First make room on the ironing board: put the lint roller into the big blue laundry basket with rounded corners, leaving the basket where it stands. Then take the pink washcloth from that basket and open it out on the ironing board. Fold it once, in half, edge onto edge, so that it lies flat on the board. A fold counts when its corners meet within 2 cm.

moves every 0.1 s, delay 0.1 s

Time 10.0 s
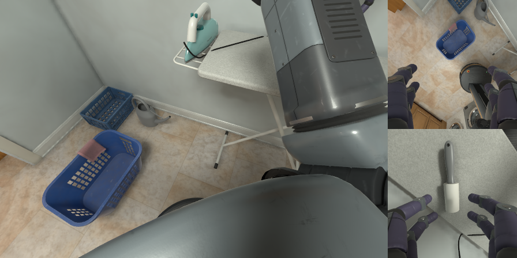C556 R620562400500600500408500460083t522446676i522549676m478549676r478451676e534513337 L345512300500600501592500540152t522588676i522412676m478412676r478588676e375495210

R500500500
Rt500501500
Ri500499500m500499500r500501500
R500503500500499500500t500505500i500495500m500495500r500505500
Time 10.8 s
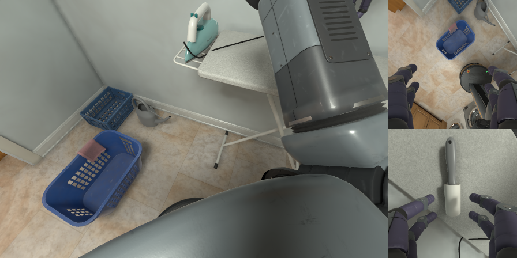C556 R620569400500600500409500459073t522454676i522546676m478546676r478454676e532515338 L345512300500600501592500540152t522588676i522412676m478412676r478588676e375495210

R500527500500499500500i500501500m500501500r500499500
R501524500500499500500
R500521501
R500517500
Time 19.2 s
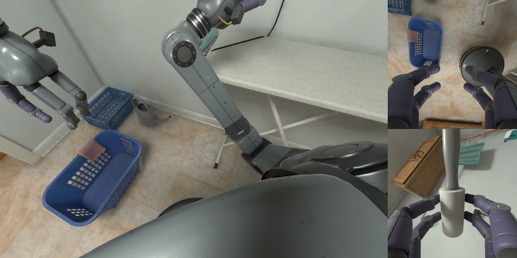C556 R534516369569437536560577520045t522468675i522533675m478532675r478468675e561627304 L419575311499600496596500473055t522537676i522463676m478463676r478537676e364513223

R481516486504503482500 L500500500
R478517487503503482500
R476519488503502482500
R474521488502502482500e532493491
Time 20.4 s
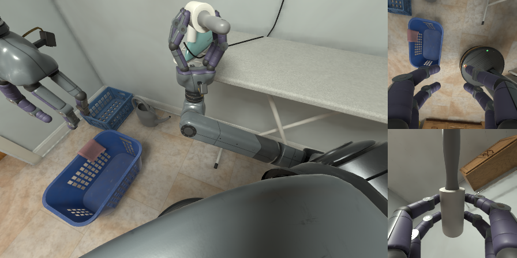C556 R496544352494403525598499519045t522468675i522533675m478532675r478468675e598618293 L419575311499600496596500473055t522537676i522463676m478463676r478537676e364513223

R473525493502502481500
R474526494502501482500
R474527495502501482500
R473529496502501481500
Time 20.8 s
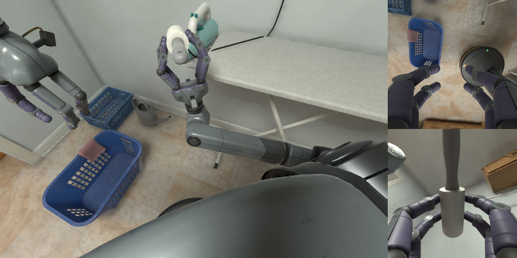C556 R483557349468408522594471516045t522468675i522533675m478532675r478468675e603614293 L419575311499600496596500473055t522537676i522463676m478463676r478537676e364513223

R473530496502502481500
R474530497502502481500t500514496i500477493
R474531499502501481500
R474531499502501481500
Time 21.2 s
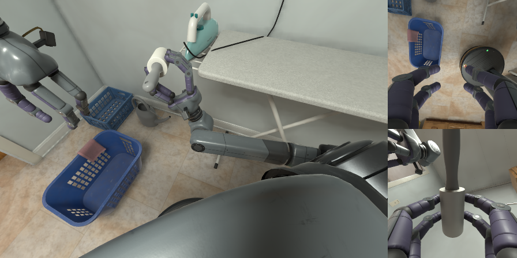C556 R471569348446418521584448513045t522468675i522533675m478532675r478468675e606611293 L419575311499600496596500473055t522537676i522463676m478463676r478537676e364513223

R473531499502502482500e504494504
R473531499501502482500e502495504
R473531499501502481500
R473531498502502481500
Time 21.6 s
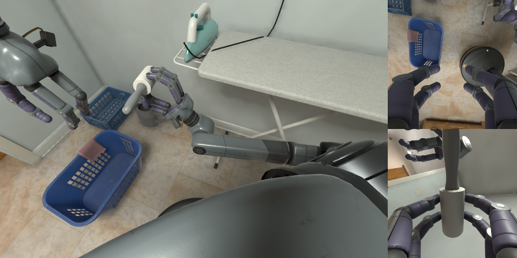C556 R457587348424439522564424508045t522468675i522533675m478532675r478468675e607610294 L419575311499600496596500473055t522537676i522463676m478463676r478537676e364513223

R473531498502502481500
R473531499501502481500
R473529499501501481500
R475527499501501483500
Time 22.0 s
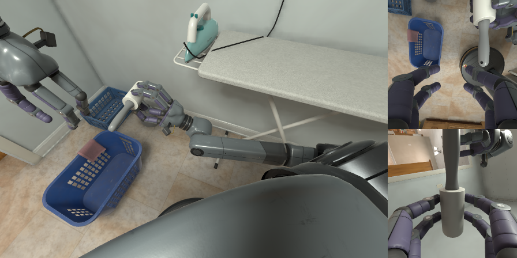C556 R446600347412459522543410504045t522468675i522533675m478532675r478468675e604612294 L419575311499600496596500473055t522537676i522463676m478463676r478537676e364513223

R479523499501502485500
R485517499501501489500
R490510499500500493500
R495504500500500496500
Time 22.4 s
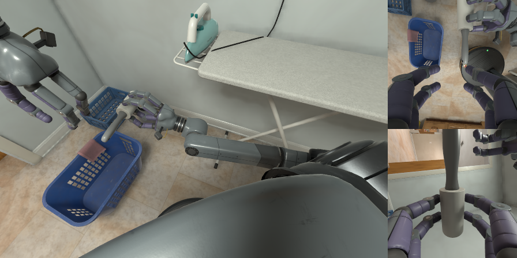C556 R438609347406474523527404503045t522468675i522533675m478532675r478468675e600617291 L419575311499600496596500473055t522537676i522463676m478463676r478537676e364513223

hold
R500499500
hold
L501500501
L504504503
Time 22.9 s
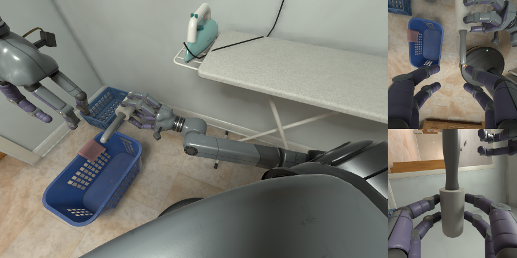C556 R438609347406475523526403502045t522468675i522533675m478532675r478468675e600617291 L419575311499600496596500473055t522537676i522463676m478463676r478537676e364513224

L508510507500499501500
L513516511499498501500
L518521515498498500500
L521525518498498500500
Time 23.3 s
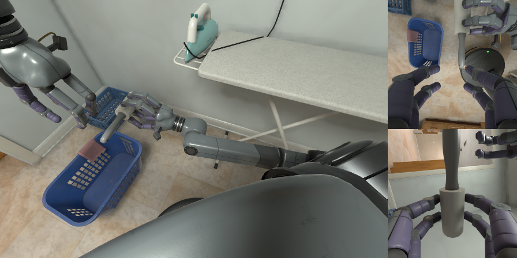C556 R438609347406475523526404502045t522468675i522533675m478532675r478468675e600617291 L423581315498600494597500475055t522537676i522463676m478463676r478537676e366511232

L521527518499498500500t500495500i500504500m500504500r500496500
L516526512t500494499i500508498m500508498r500492498e509498521
L508522505500499500500t500497500i500503500m500503500r500497500
L502518500t500494498i500509498m500509498r500491498
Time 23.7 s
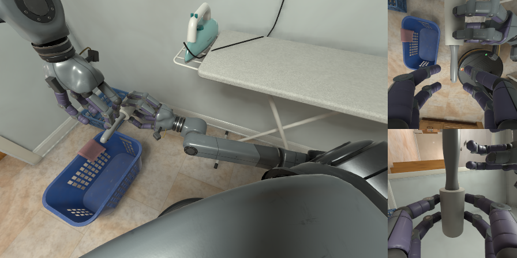C556 R438609347406475523526404502045t522468675i522533675m478532675r478468675e600617291 L431592321498600492597500477045t522532676i522468675m478468675r478532675e370510242

L500517499t500500501i500499501m500499501r500501501
L500518499t500501501
L500519499t500503501i500496501m500496501r500504501
L500517498
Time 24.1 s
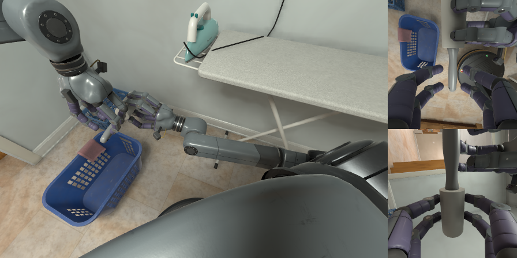C556 R438609347406475523526404502045t522468675i522533675m478532675r478468675e600617291 L431601321498600492598500478045t522532676i522469676m478469676r478531676e369513244

L500514498
L500507499
hold
hold
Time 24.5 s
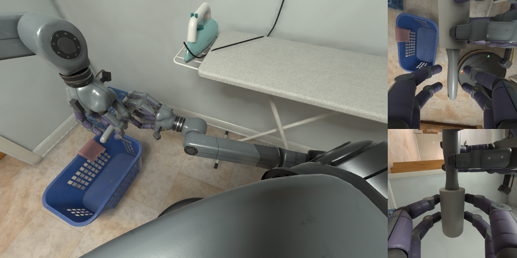C556 R438609347406475523526404502045t522468675i522533675m478532675r478468675e600617291 L431605321498600492598500478046t522533676i522468676m478468676r478532676e369515244

Lt500495500i500505500m500505500r500495500
hold
Lt500495500i500505500m500505500r500495500
Lt500499500i500502500m500502500r500498500
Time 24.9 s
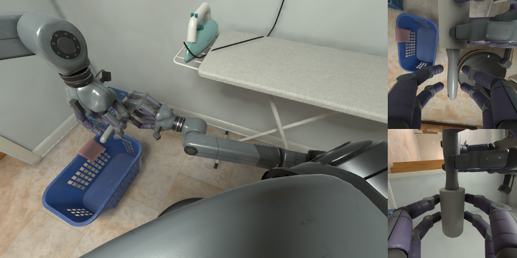C556 R438609347406475523526404502045t522468675i522533675m478532675r478468675e600617291 L431605321498600492598500478036t522527676i522473676m478473676r478527676e369515244

Lt500493498i500509497m500509497r500491497
Lt500497500i500502500m500502500r500498500
Lt500494498i500509498m500509498r500491498
Lt500501501i500498501m500498501r500502501
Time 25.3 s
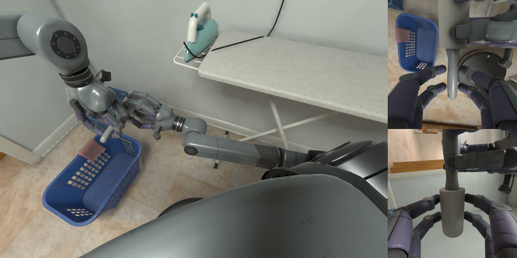C556 R438609347406475523526404502045t522468675i522533675m478532675r478468675e600617291 L431605321498600492598500478026t522523675i522478675m478478675r478522675e369515244

Lt500496499i500506499m500506499r500494499
Lt500499501i500500501m500500501r500500501
Lt500497501i500502501m500502501r500498501
Lt500497501i500502501m500497501r500503501
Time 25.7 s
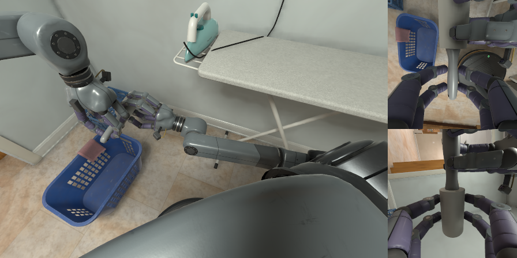C556 R438609347406475523526404502045t522468675i522533675m478532675r478468675e600617291 L431605321498600492598500478021t522520676i522480676m478480676r478520676e369515244

Lt500496500i500504500
Lt500495500i500504500
Lt500497499i500504499m500505499r500495499
Lt500489495i500516493m500517494r500483494
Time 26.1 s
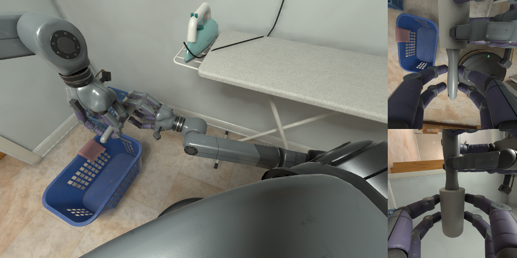C556 R438609347406475523526403502045t522468675i522533675m478532675r478468675e600617291 L431605321498600492598500478017t522517676i522482676m478480675r478520675e369515244

Lt500482492i500526488m500527489r500473489
Lt500480490i500529485m500527487r500473487
Li500529486m500526488r500474488
Lt500481491
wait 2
Rt500507498i500488497m500488497r500511497
Rt500499500i500499500m500499500r500501500
Rt500499500i500501500m500501500r500499500
Rt500498500i500503500m500503500r500498500
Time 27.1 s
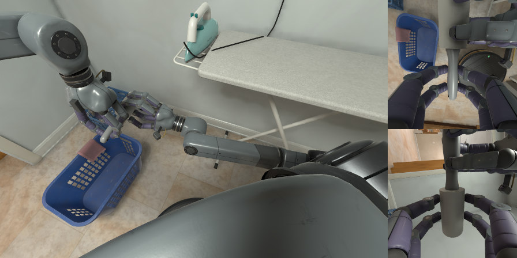C556 R438608347406475523526403503048t522466675i522534676m478533676r478466676e600617291 L431605321498600492598500478014t522516675i522483675m478483674r478517674e369514245

Rt500497500i500503500m500504500r500497500
Rt500492500i500508500m500508500r500492500
Rt500490500i500510500m500510500r500490500
Ri500508500
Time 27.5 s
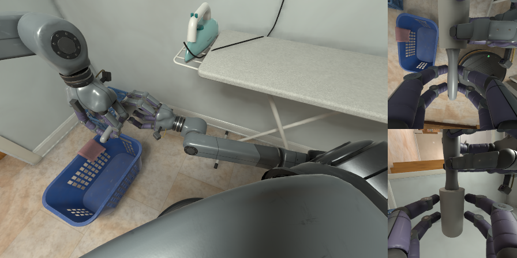C556 R438608347406475523526404502060t522461676i522540676m478539676r478461676e600617291 L431605321498600492598500478014t522516675i522483675m478482674r478517674e369515245

hold
hold
R503501499 L495500501
R507502498 L488500503
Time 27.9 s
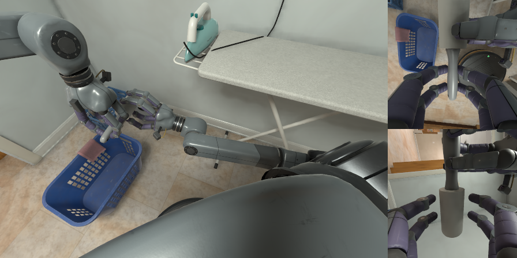C556 R438608347406475523526404502071t522455675i522545676m478545676r478455676e600617291 L431605321498600492598500478014t522516675i522483675m478482674r478517674e369515244

R513503496 L478501505
R519505494 L467502506e488515487
R523507494 L457506506501498500500e485519482
R523506494 L452511504501497500500e486518480
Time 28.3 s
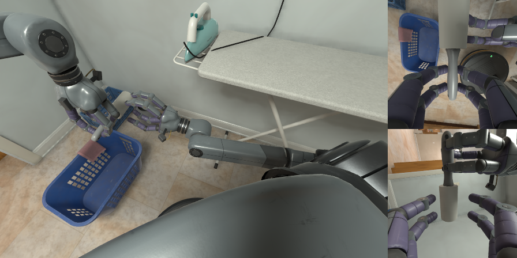C556 R445611345406475523526403503071t522455675i522545676m478545676r478455676e608611290 L419606323498600492598500478014t522516675i522483675m478482674r478517674e364521239

R519504495 L451515501501496500500e485524478
R514503497 L451519498502495501500
R508502498 L451522496502495501500
L453522496502495500500e491520479
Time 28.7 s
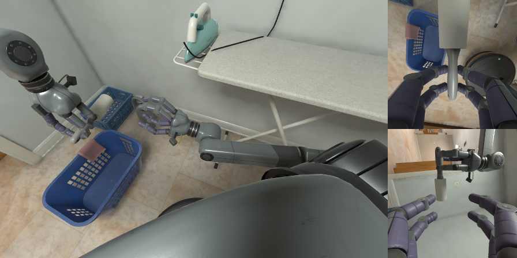C556 R453612343406475523526403503071t522455675i522545676m478545676r478455676e613605289 L397614323499600493599500485014t522516675i522483675m478482674r478517674e358530229

L453522496502494500500e492523481
R500500500 L452523496502494501500
L453523496502494501500
L454522495502494501500
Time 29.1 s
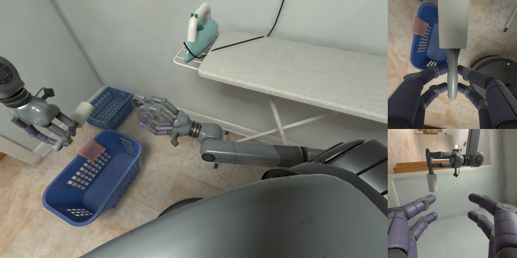C556 R453613343406475523526403502071t522455675i522545676m478545676r478455676e614605289 L376625321500600495600500494014t522516675i522483675m478482674r478517674e356539222

L453522495502495501500
L453522496502495500500
L453523496502494500500
L453522496502494501500
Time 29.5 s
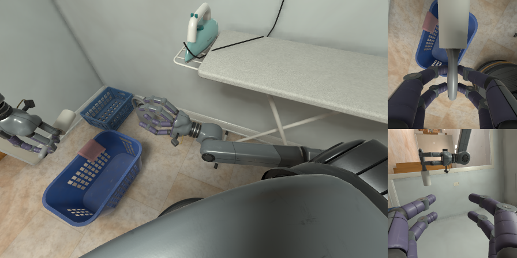C556 R453613343406475523526403502071t522455675i522545676m478545676r478455676e614605289 L354635320501600497600499503014t522516675i522483675m478482674r478517674e355544218

L456521496502495501500
L460518496501495501500
L468514497501496501500
L479510498502498501500
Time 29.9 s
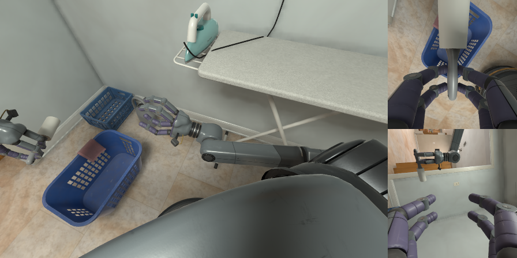C556 R453613343406475523526403502071t522455675i522545676m478545676r478455676e614605289 L335644318500600498599500511014t522516675i522483675m478482674r478517674e355547220

L488505499502499501500
hold
hold
hold
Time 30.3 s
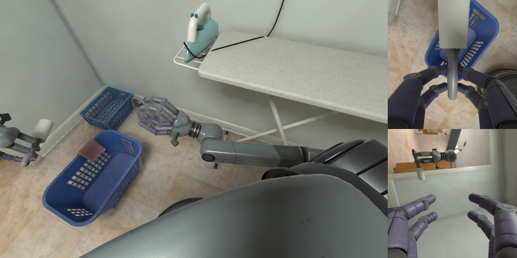C556 R453613343406475523526404502071t522455675i522545676m478545676r478455676e614605289 L331646317500600500599500512014t522516675i522483675m478482674r478517674e354548219

L500500500
hold
R500502500 L500501500
R500505500e501505500 L500504500e500506500
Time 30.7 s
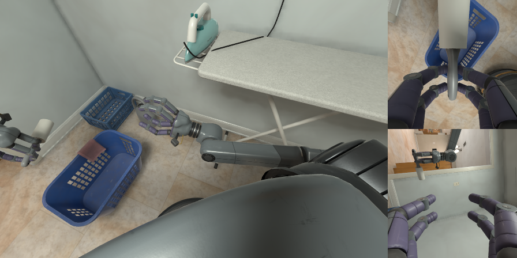C556 R453613343406475523526404502071t522455675i522545676m478545676r478455676e613605289 L331647317500600500599500512014t522516675i522483675m478482674r478517674e354548220

R500509500e501510500 L500509500e500511500
R500512500e501514500 L500513500e500514500
R500515500e501516500 L500515500r500476489e500517500
R501519500e500519500 L501518500e500520500
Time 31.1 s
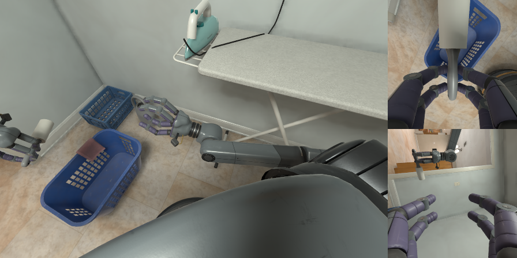C556 R453613343406475523526404502071t522455675i522545676m478545676r478455676e614606289 L331647317500600500599500512014t522516675i522483675m478482674r478517674e354549220

R501523500e500520500 L500522500e500521500
R500526500e499521500 L500525500e500522501
R500522500e499520500 L500522500e500521500
R500519500e500519500 L500518500e500519500
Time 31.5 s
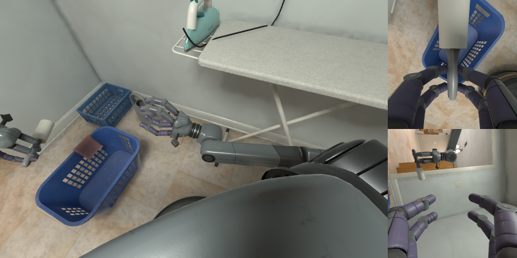C556 R453614343406475523526404502071t522455675i522545676m478545676r478455676e613605289 L331648317500600500599500512014t522516675i522483675m478482674r478517674e354548220

R500519500e500519500 L500517500e500519500
R500520500e500519500 L501519500e500519500
R500518500e501518500 L501518500e500519500
R500517500e501518500 L500517500e500519499
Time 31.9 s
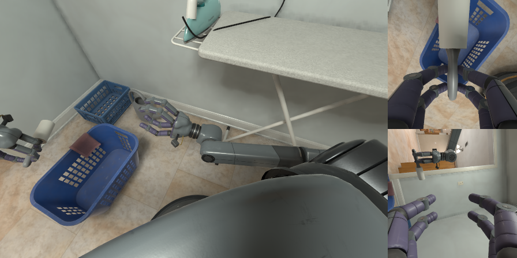C556 R453614343406475523526404502071t522455675i522545676m478545676r478455676e613605289 L331648318500600500599500512014t522516675i522483675m478482674r478517674e354548220

R500519500e501519500 L500518500e500519500
R500519500e501520500 L500519500e500520500
R500520500e501520499 L500520500e500521499
R501520500e500519499 L500519499e500520499
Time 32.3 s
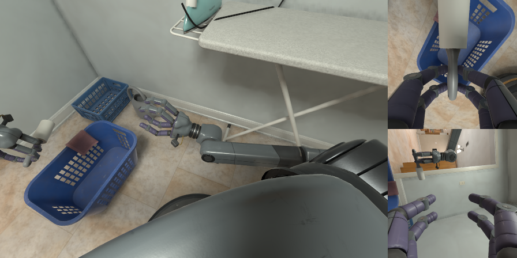C556 R453614343406475523526404502071t522455675i522545676m478545676r478455676e613606289 L331648318500600500599500512014t522516675i522483675m478482674r478517674e354549220

R500519500e500518500 L500518500e500519500
R500517500e501518500 L500516500e500518500
R500519500e501519500 L500518500e500519500
R500520499e501519500 L500519500e500520500
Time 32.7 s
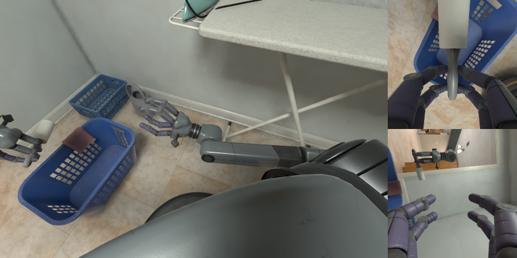C556 R453614343406475523526404502071t522455675i522545676m478545676r478455676e613607289 L331648317500600500599500512014t522516675i522483675m478482674r478517674e354549220

R500519500e501519499 L500519500e500520499
R500518500e501519499 L500517500e500519499
R500518500e501519500 L501517500e500519499
R500519500e501519500 L501519500e500520500
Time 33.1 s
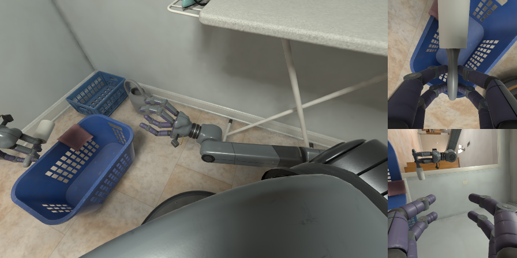C556 R453614343406475523526404502071t522455675i522545676m478545676r478455676e613607290 L331648318500600500599500512014t522516675i522483675m478482674r478517674e354549220

R500519500e501519500 L500519500e500519500
R500519500e501520499 L499519500e500520500
R501520500e501520499 L500519500e500520499
R500520500e501520500 L500519499e500520499
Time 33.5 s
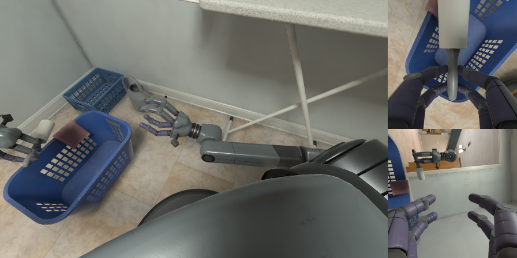C556 R453614343406475523526404502071t522455675i522545676m478545676r478455676e613606289 L331648318500600500599500512014t522516675i522483675m478482674r478517674e354549220

R500520500e500520500 L500519500e500521499
R500519500e500519499 L500519500e500520500
R500518500e500518500 L500518500e500518500
R500518500e501518500 L500518500e500519500
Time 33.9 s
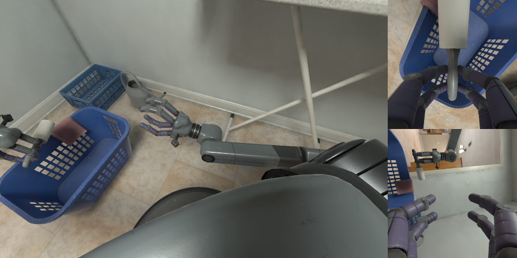C556 R453614343406475523526404502071t522455675i522545676m478545676r478455676e613607289 L331648317500600500599500512014t522516675i522483675m478482674r478517674e354549220

R500518500e501519500 L500518500e500519499
R500519500e501520500 L500519500e500520499
R500519500e501520499 L501518500e500521499
R500517500e501519499 L500516500e500519499
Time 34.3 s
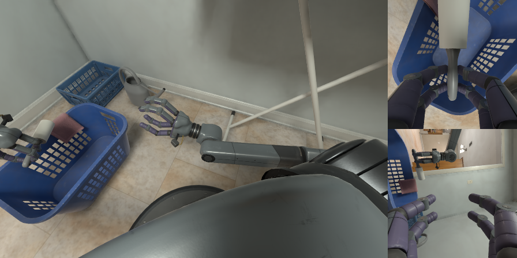C556 R453614343406475523526403502071t522455675i522545676m478545676r478455676e613606289 L331648318500600500599500512014t522516675i522483675m478482674r478517674e354549220

R500513500e501517499 L500512500e500517499
R500509500e501512499 L500508500e500512499
R500505500e501506500 L500505500e500506499
Re501502500 Li500529485m500525489r500476490
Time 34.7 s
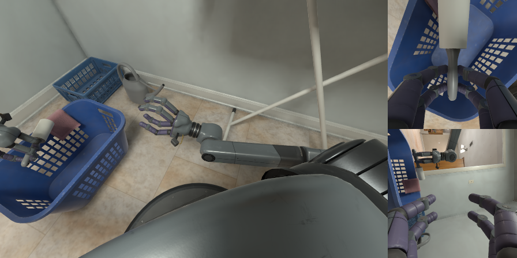C556 R453613343406475523526404503071t522455675i522545676m478545676r478455676e613605289 L331646318500600500599500512014t522516675i522483675m478482674r478517674e354548219

L500500500
hold
hold
L500508500
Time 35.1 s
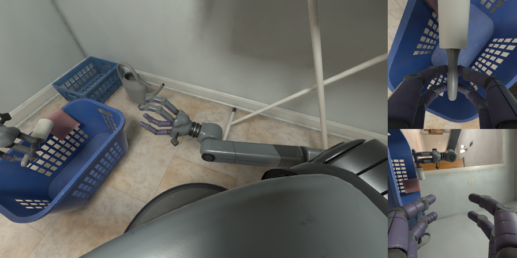C556 R453613343406475523526404502071t522455675i522545676m478545676r478455676e613605289 L331646318500600500599500512014t522516675i522483675m478482674r478517674e354548219

L501517500
L502529499
L502538499
L502546499
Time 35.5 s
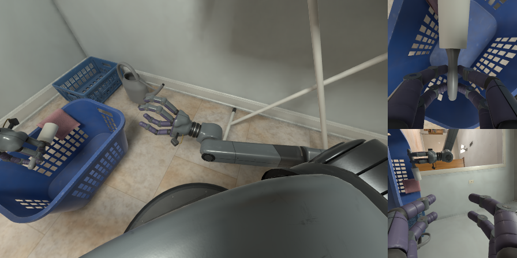C556 R453613343406475523526404502071t522455675i522545676m478545676r478455676e613605289 L331658317500600499599500512014t522516675i522483675m478482674r478517674e354551223

L502549499
L503551499e503515516
L502551499501499500500
L502552499
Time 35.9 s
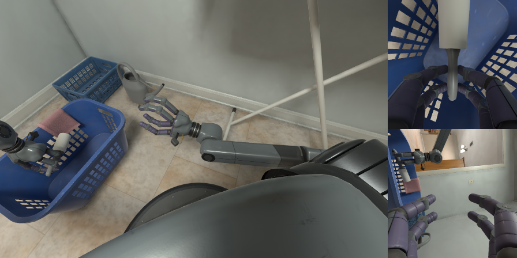C556 R453613343406475523526404502071t522455675i522545676m478545676r478455676e613605289 L332681317500600499599500513014t522516675i522483675m478482674r478517674e356559231

L502552499501500500500
L503551499
L503550498
L502546499
